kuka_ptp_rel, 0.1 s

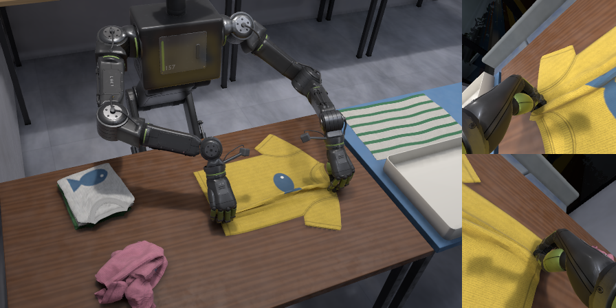R joints 77 16 -93 79 -136 67 -106, 590 -14 16, -1 1 -100, 100 1 -1, 0, tips 16 54 118, 21 57 126, 5 50 123, -12 49 122, -28 51 110. L joints 39 47 -31 84 44 -66 19, 583 362 16, 0 0 -100, -100 -2 0, 0, tips 15 -64 117, 23 -48 125, 5 -42 122, -12 -47 122, -28 -49 109. Torso joints 335. Base. Camera 1447 -396 1138, -67 30 -68, 36 93 6

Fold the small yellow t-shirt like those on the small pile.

R: PTP_REL {A1 0.44, A2 0.19, A3 0.19, A4 0.33, A5 0.42, A6 0.35, A7 -0.20}
L: PTP_REL {A1 0.27, A2 0.17, A3 0.11, A4 0.30, A5 0.20, A6 -0.49, A7 0.02}
